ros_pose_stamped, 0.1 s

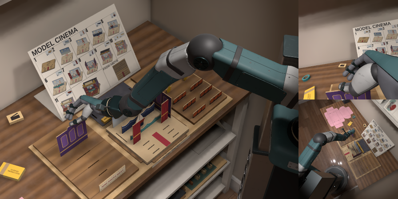R 7 -750 177, 46 -65 -60, -79 -61 5, 16, tips 15 31 124, 21 62 126, 4 62 126. Base. Camera 967 -263 1380, -67 -15 -73, -22 98 0
pose: {position: {x: 0.0074, y: -0.7499, z: 0.1768}, orientation: {x: 0.808, y: -0.386, z: 0.390, w: 0.216}}
gripper: {position: 0.0164}
thumb: {thumb_x: 0.0153, thumb_y: 0.0309, thumb_z: 0.1244}
index: {index_x: 0.0212, index_y: 0.0623, index_z: 0.1258}
middle: {middle_x: 0.0039, middle_y: 0.0623, middle_z: 0.1256}
base: {forward: 0.0000, left: 0.0000, turn_left: 0.000}

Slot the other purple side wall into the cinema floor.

pose: {position: {x: 0.0099, y: -0.7532, z: 0.1592}, orientation: {x: 0.807, y: -0.386, z: 0.391, w: 0.216}}
gripper: {position: 0.0166}
thumb: {thumb_x: 0.0153, thumb_y: 0.0307, thumb_z: 0.1244}
index: {index_x: 0.0212, index_y: 0.0624, index_z: 0.1257}
middle: {middle_x: 0.0039, middle_y: 0.0629, middle_z: 0.1257}
